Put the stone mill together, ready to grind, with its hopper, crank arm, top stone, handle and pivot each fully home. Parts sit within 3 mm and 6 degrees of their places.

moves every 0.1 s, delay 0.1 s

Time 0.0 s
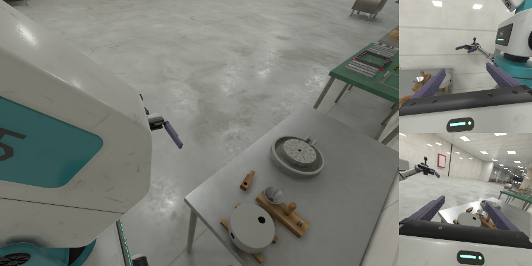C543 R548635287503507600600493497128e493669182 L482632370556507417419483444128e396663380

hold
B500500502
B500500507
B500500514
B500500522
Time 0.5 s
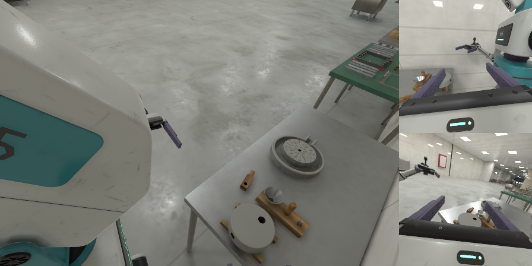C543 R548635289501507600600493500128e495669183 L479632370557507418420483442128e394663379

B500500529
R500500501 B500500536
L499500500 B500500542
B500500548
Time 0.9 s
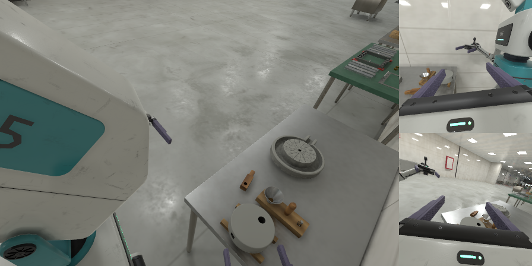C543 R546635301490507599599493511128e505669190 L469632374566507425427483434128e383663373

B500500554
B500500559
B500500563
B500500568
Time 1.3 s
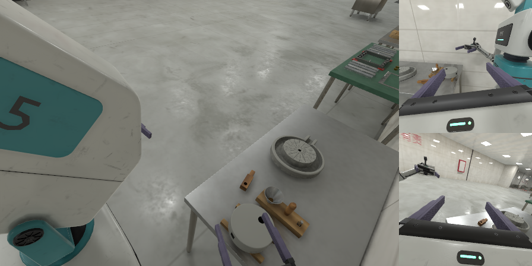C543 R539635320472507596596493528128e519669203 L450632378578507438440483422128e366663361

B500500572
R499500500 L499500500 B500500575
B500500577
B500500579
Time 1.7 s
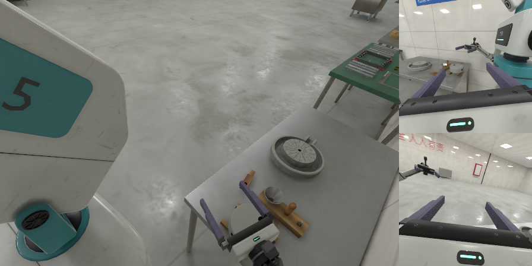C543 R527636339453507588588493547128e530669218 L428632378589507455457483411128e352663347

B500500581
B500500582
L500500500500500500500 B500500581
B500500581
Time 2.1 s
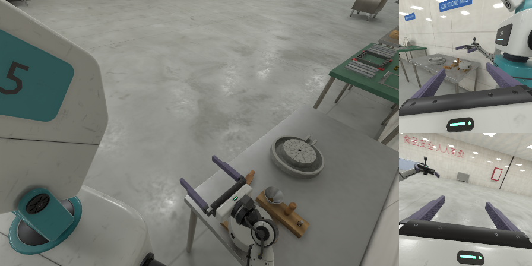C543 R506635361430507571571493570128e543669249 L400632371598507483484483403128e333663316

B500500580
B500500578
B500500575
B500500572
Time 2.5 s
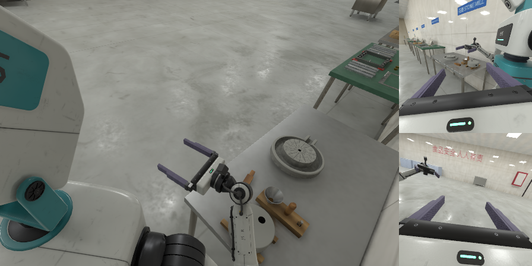C543 R482636374415507552552493585128e546669275 L377632358599507507508483402128e326663289

B500500568
B500500564
B500500560
B500500554
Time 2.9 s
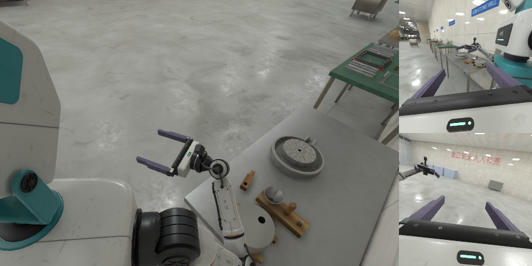C543 R461635381406507534534493594128e543669296 L362632344596507527528483405128e326663266

L501500501 B500500548
B500500543
B500500537
R501500500 B500500530
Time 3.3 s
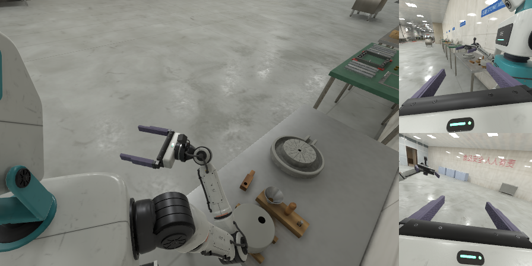C543 R446635383403507521521493598128e539669310 L353632333591507540540483410128e328663250

B500500522
B500500515
R501500501 B500500509
L500500501 B501500502
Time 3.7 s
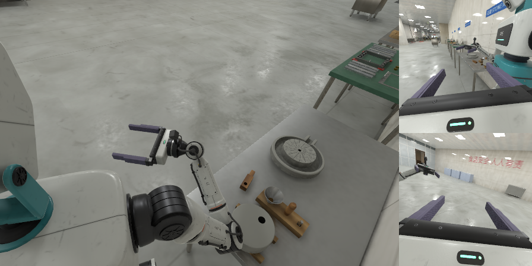C543 R441635383402507516516493599128e537669315 L350632328589507544545483412128e329663245

B505500497
R500500500 B512500493
B519500490
B525500486
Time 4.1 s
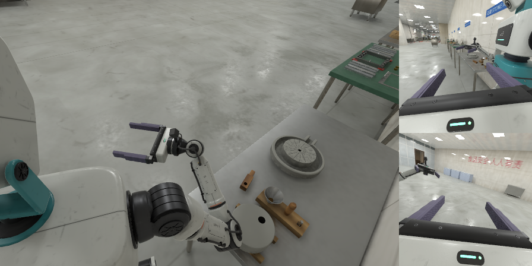C543 R442635386402507518517493598128e537669316 L350632333590507543544483412128e328663248

B531499483
B537499480
B542499477
B547499474
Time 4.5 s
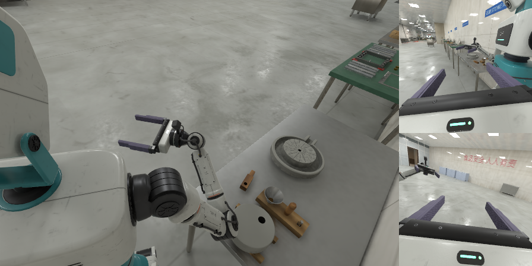C543 R444635403403507524524493597128e534669327 L349632355593507537538483409128e321663274

B552499472
L501500501 B556499470
B560498467
R501500500 B563498465
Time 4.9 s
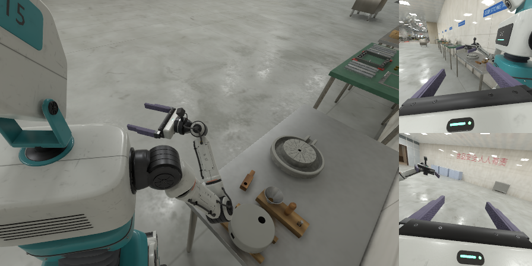C543 R449635425406507533533493594128e532669342 L350632387596507528529483406128e314663309

B565498464
B568497463
B570497462
B570497461
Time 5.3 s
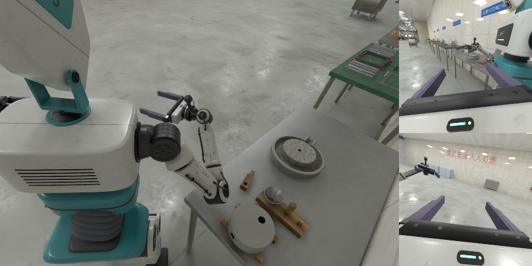C543 R457635449410507543542493590128e531669355 L354632421598507518519483403128e311663341

B570498461
B570498461
B570498461
B569497462
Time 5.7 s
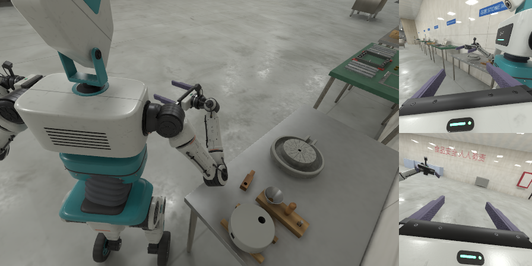C543 R472635479416507554554493584128e532669378 L366632466600507504506483402128e313663398

B566497464
B563498465
B560498466
B557498469
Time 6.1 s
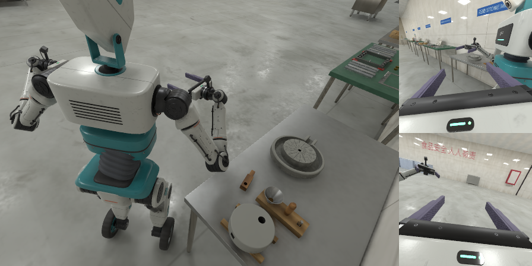C543 R486635502423507563563493577128e535669395 L380632501600507493495483402128e320663439

B553499471
B548499473
R499500500 B543499476
B538499480
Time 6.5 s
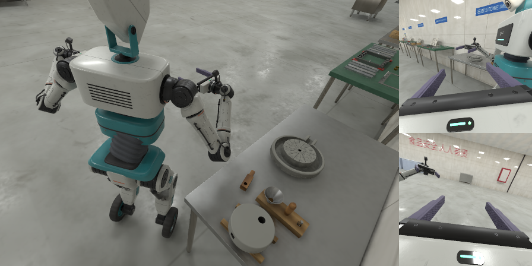C543 R499636519429507570569493572128e539669407 L393632526599507485486483402128e328663470

B532500483
L499500499 B526500486
B520500489
B513500492
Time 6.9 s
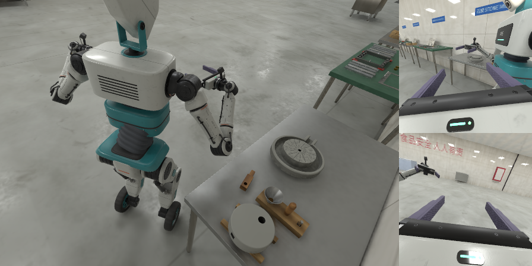C543 R507636527432507573572493569128e541669414 L401632539598507481482483403128e333663486

B506500496
hold
hold
hold
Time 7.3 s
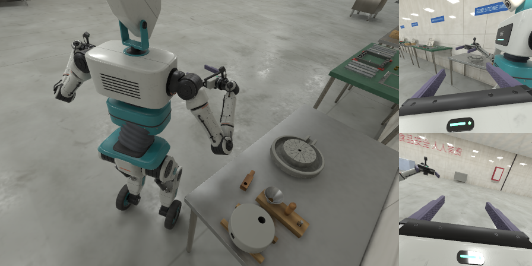C543 R507635528432507573573493568128e541669415 L402632541598507480481483403128e334663488

hold
hold
B501500497
B503500492
B505500486
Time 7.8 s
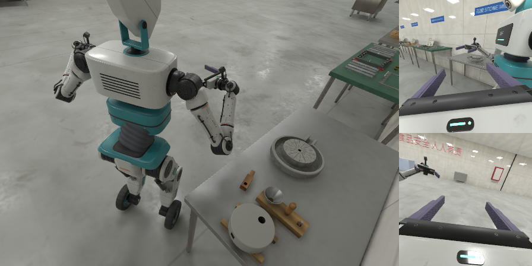C543 R509635528433507574574493567128e541669414 L403632541598507479480483403128e334663489

B507500480
B510500474
B512500469
R501500500 L501500501 B513499464
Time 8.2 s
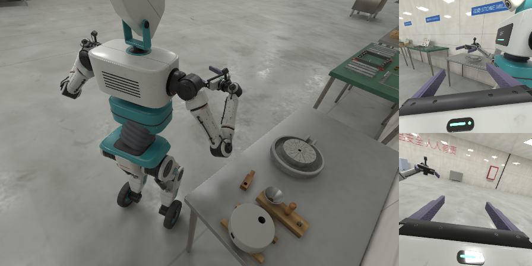C543 R516635526439507579579493561128e540669410 L412632548596507471473483405128e340663501

B515499458
B517499453
B518499449
B520499445
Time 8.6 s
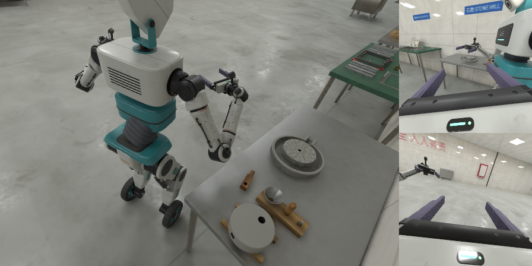C543 R531635521451507587587493549128e537669403 L431632558590507458460483410128e352663522

B522499440
B523499436
L501500500 B524499432
R500500499 B525498429
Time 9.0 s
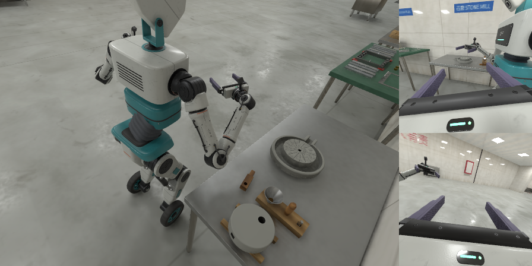C543 R548635510469507595595493531128e532669394 L458632566580507441443483420128e374663547

B527498427
B528498424
L500500500500500500500 B528498422
B528498420
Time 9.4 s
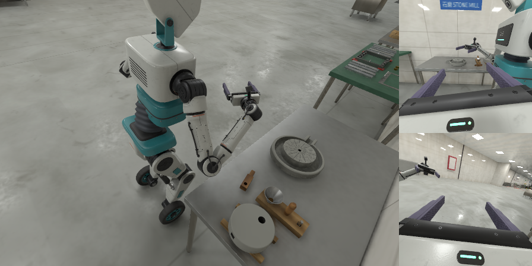C543 R566635494492507599599493508128e523669384 L492632569564507423425483436128e405663570

B529498419
B530498418
B530498417
B530497417
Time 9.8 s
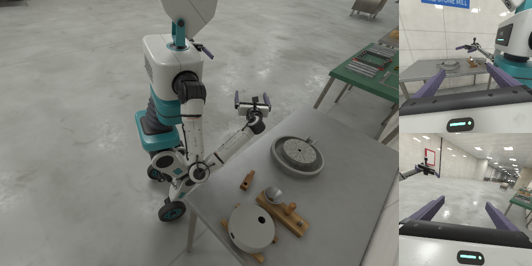C543 R581635472518507598598493483128e511669377 L528632564542507410411483457128e445663587

B530497417
B530498418
B529498419
R500500500 B528498420
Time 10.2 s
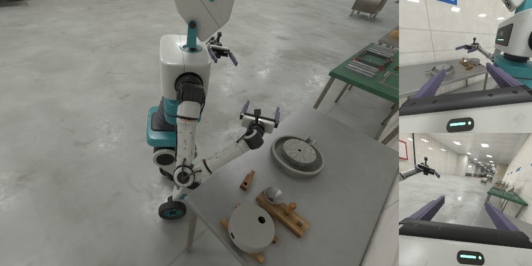C543 R589635446542507590591493458128e497669372 L562632549518507402403483481128e487663592

B528498422
B527498425
B526498427
B525498430
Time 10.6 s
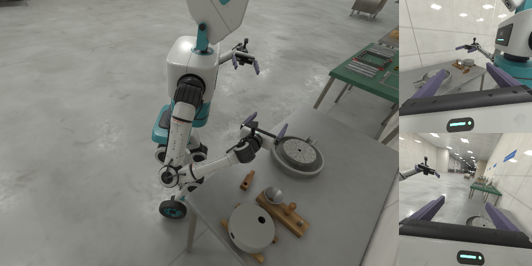C543 R591635421562507578578493438128e484669372 L588632528494507400402483505128e526663588

L500500500 B524499434
B523499437
R500500501 B521499441
B520499446
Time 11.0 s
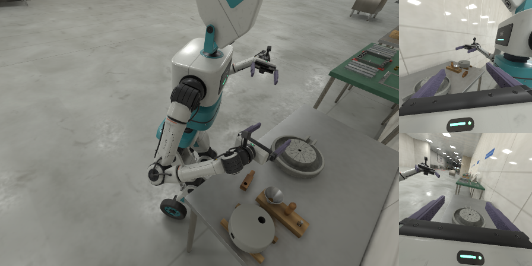C543 R588636401577507564564493424128e474669373 L607632506475507404404483524128e557663577

B518499450
B516499455
B514500460
L499500501 B513500465
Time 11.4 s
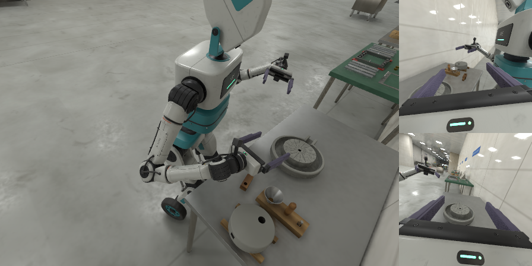C543 R584636387585507552553493415128e466669376 L617632488461507408409483537128e578663566

R501500501 B511500470
B509500476
B507500482
B504500487
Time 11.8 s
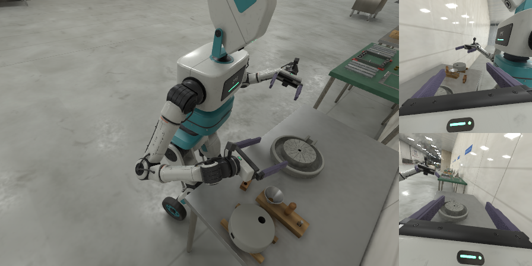C543 R581636380589507546546493411128e463669378 L621632478454507411412483544128e589663558

L500500501 B502500493
hold
hold
hold
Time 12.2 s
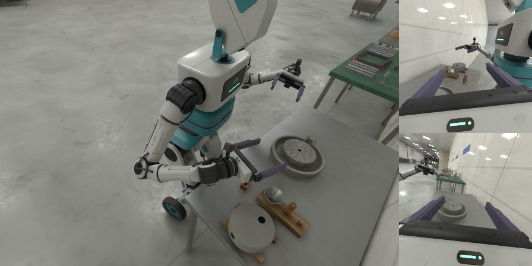C543 R580636379589507544545493411128e462669378 L622632477453507412412483545128e590663557

hold
R508504495
R517509489500499500496
R527514482501498501500
R534519476501498502463
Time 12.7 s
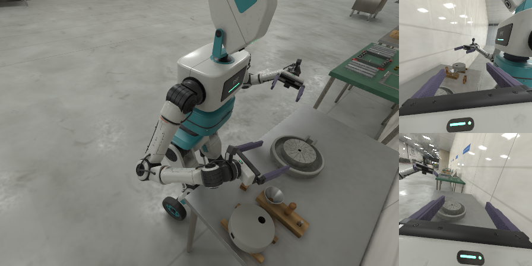C543 R584637377589507545546493411128e465669376 L622632477453507412412483545128e590663557

R537522474500499503500
R538523473499499504460
R538523472498498505460
R537525471497499508460
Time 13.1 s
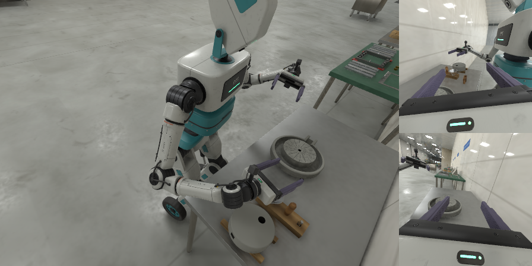C543 R602648363587511549549496413079e485667365 L622632477453507412412483545128e590663557

R536528470495499511460e540485480
R533530469493499513479e541481481
R527531472492499515500
R520533476491500516500
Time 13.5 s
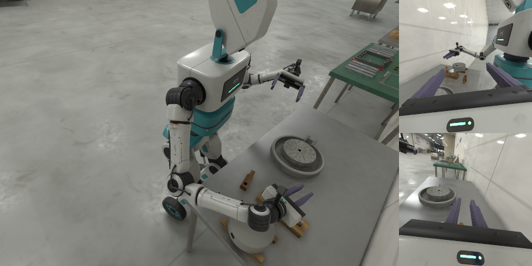C543 R617660350582529550553498415029e503659356 L622632477453507412412483545128e590663557

R513534480490500516500
R508534485490500516500
R503532490490500516500
R500531493490500516500
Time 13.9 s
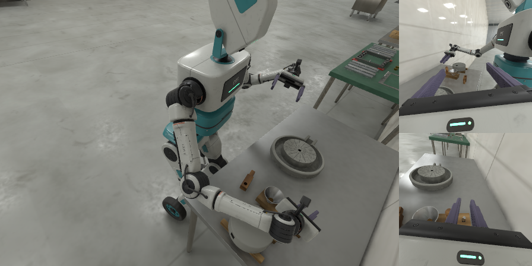C543 R622675342571554545554499416029e512651351 L622632477453507412412483545128e590663557

R498528495490500515500
R498524497490500514500
R498517498493500510500
R499510499496500506500
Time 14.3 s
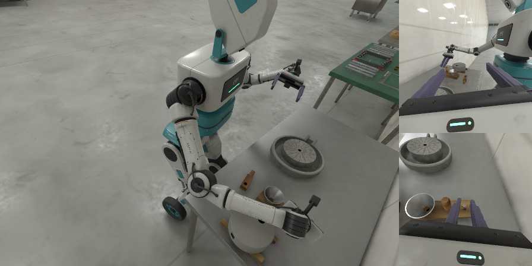C543 R621687340556574537555500416029e517647350 L622632477453507412412483545128e590663557

R499506499498500504500
R499503500499500502500
hold
hold
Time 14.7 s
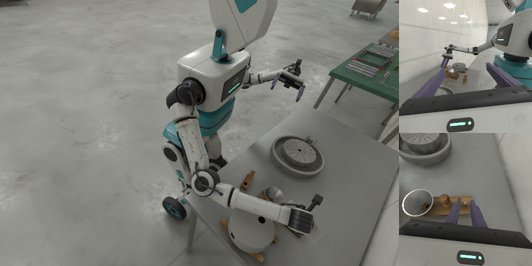C543 R621689340553578535555500416029e519646350 L622632477453507412412483545128e590663557

hold
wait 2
R503508501
R505517503
R506520504
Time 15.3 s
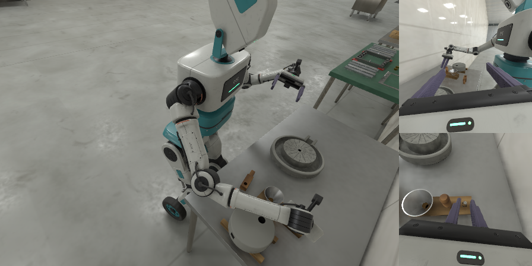C543 R621692341552578535555500416029e520647351 L622632477453507412412483545128e590663557

R505518503
R503511502
hold
hold
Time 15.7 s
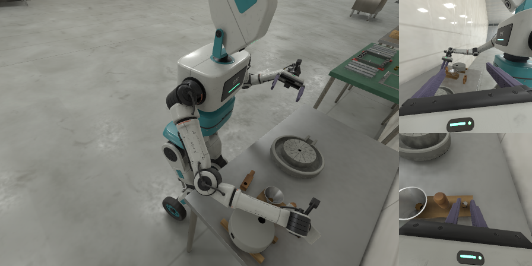C543 R623698342553578535555500416029e521648353 L622632477453507412412483545128e590663557

R500500500499500500472
hold
R500500500500500500500
hold
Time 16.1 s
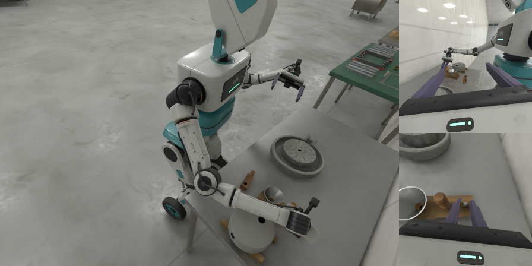C543 R623698342552578534555500416029e521648353 L622632477453507412412483545128e590663557

R500499500
hold
hold
hold
R500491500
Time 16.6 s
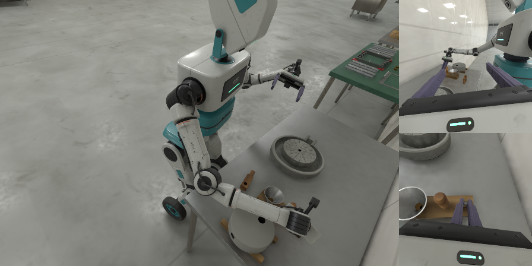C543 R623698342552578534555500416013e521648353 L622632477453507412412483545128e590663557

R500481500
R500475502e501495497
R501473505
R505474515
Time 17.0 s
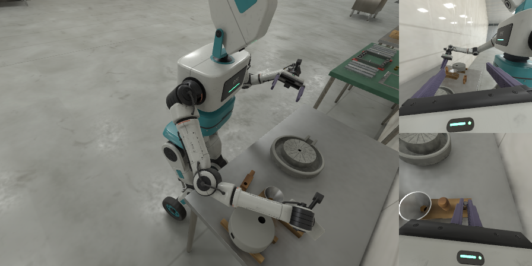C543 R623688343553578534555500416013e521646351 L622632477453507412412483545128e590663557

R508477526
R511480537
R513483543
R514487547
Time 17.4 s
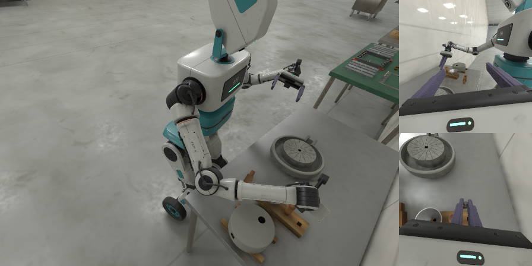C543 R628679358552578534555500416013e523647352 L622632477453507412412483545128e590663557

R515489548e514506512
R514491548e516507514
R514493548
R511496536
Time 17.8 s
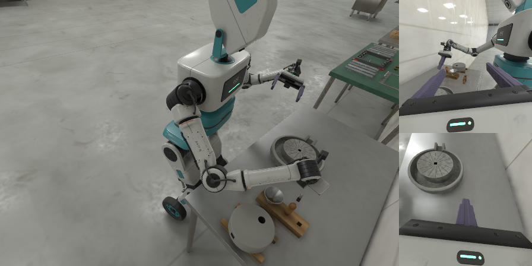C543 R635675379552578534555500416000e530649358 L622632477453507412412483545128e590663557

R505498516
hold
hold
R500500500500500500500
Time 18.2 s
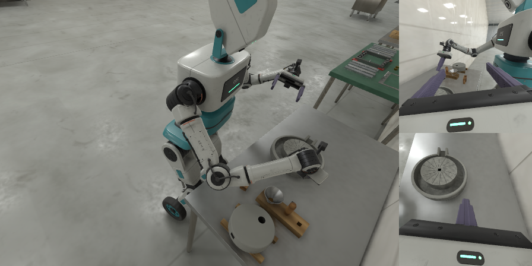C543 R636674383553578534555500416000e531649359 L622632477453507412412483545128e590663557

hold
R499502499499500501500
R496507494497499503500
R493513488494497506515
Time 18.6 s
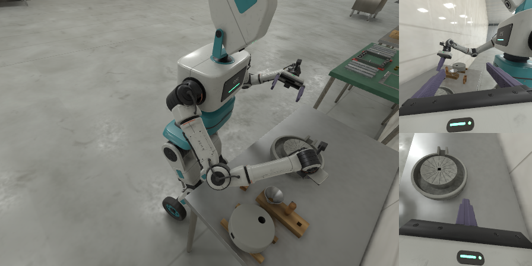C543 R636675382551580533555499417000e531648359 L622632477453507412412483545128e590663557

R489520482491496510500
R486524479490495512534
R485526478489494513500
R485526477489494514500
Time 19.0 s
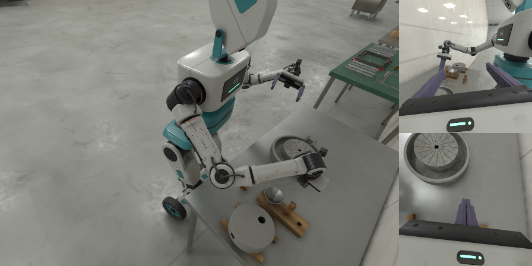C543 R630686374533591524562498422023e535644358 L622632477453507412412483545128e590663557

R485524478490494513500
R487521481491495511500
R490515485493497509500
R494509491496498505500
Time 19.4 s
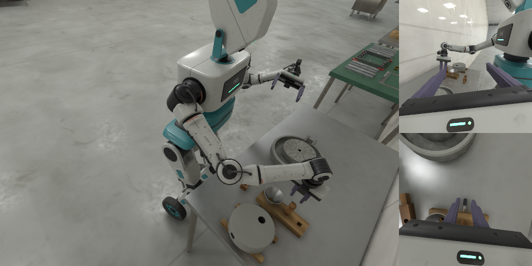C543 R624694366517598514568499426034e538640359 L622632477453507412412483545128e590663557

R497504496498499502500
R499501498499500501500
R500500500
hold
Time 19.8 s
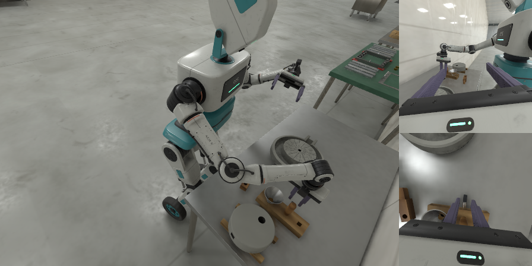C543 R623696364513598512569500427034e540639359 L622632477453507412412483545128e590663557

hold
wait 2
R500508500500498500500
R500516500500497500500
R499519501
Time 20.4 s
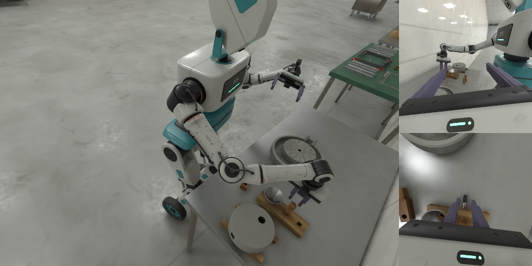C543 R623698364512598512570500429034e540640360 L622632477453507412412483545128e590663557

R500517501
R500516500
R500514500
R500508500
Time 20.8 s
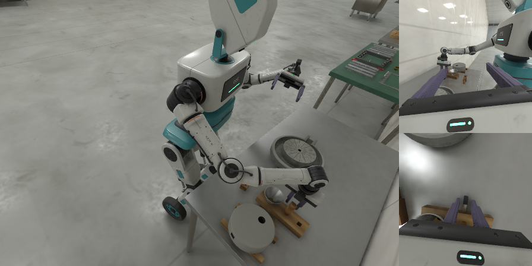C543 R623706364512598512570500429034e540642361 L622632477453507412412483545128e590663557

hold
hold
R500500501500500500466
hold
hold
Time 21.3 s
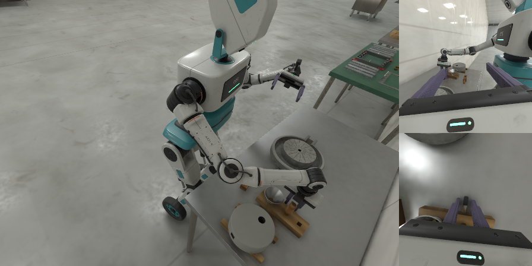C543 R623707364512598512570500429032e540643361 L622632477453507412412483545128e590663557

R500500500
hold
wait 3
R503493504
R505486509500502500500
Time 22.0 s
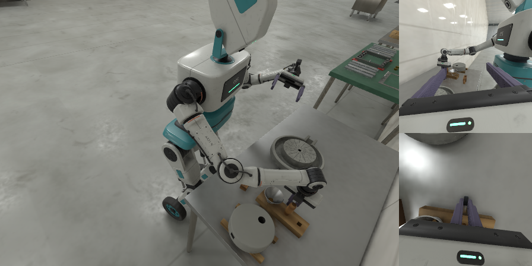C543 R623707365512598512570500429013e540642361 L622632477453507412412483545128e590663557

R504486516500508500500e503502504
R501490520500513500500e499508505
R499495522500515500500
R497498523500516500500
